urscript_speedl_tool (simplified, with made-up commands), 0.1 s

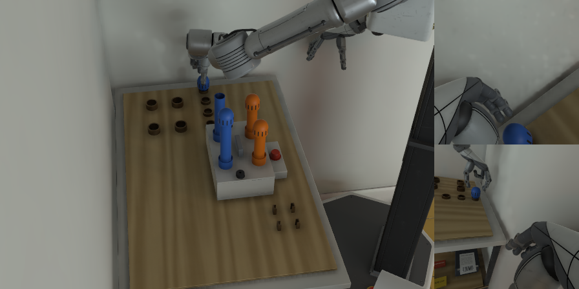R 369 1179 1704, -17 94 -28, -87 -1 49, 104, tips 9 -10 133, 25 112 135, 7 113 135, -11 113 131. L -57 1201 1660, 0 100 0, 10 0 -99, 52, tips 13 -17 134, 26 -85 136, 7 -85 135, -11 -43 71. Base. Camera 2079, -1 68 74, 100 1 0

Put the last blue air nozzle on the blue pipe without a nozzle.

right: speedl(in_tool([0.000, 0.000, 0.000, 0.00, 0.00, 0.00]), a=5)
right: rq_move(0)
right: set_thumb([0.000, 0.000, 0.000])
right: set_index([0.000, 0.000, 0.000])
right: set_middle([0.000, 0.000, 0.000])
right: set_ring([0.000, 0.000, 0.000])
left: speedl(in_tool([0.002, 0.004, 0.062, -0.01, -0.02, -0.04]), a=5)
left: rq_move(145)
left: set_thumb([0.003, -0.013, 0.000])
left: set_index([0.000, 0.024, 0.000])
left: set_middle([0.000, 0.019, 0.000])
left: set_ring([0.000, 0.000, 0.000])
set_base([0.000, 0.000, 0.00])
